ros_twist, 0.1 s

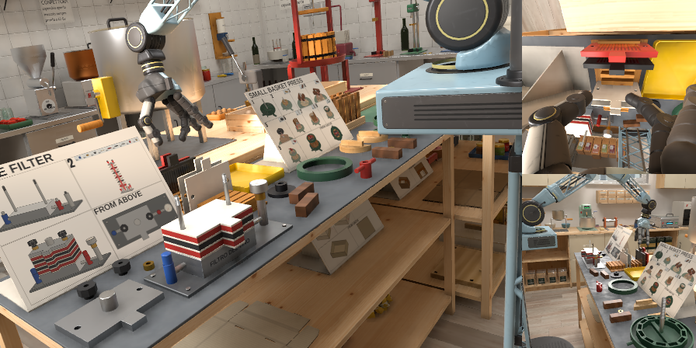R 819 100 209, -20 13 -97, -20 -97 -9, 57, tips 0 -41 175, 30 125 157, 0 39 178, -30 122 160. Base. Camera -110 1036 472, 54 -79 -30, -84 -52 -13

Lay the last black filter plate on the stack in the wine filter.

twist: {linear: {x: 0.073, y: -0.039, z: -0.050}, angular: {x: -0.25, y: 0.37, z: 0.32}}
gripper: {position: 0.058}
thumb: {thumb_x: 0.000, thumb_y: 0.000, thumb_z: 0.000}
index: {index_x: 0.000, index_y: 0.000, index_z: 0.000}
middle: {middle_x: 0.000, middle_y: 0.000, middle_z: 0.000}
ring: {ring_x: 0.000, ring_y: 0.000, ring_z: 0.000}
cmd_vel: {linear: {x: 0.000, y: 0.000}, angular: {z: 0.00}}
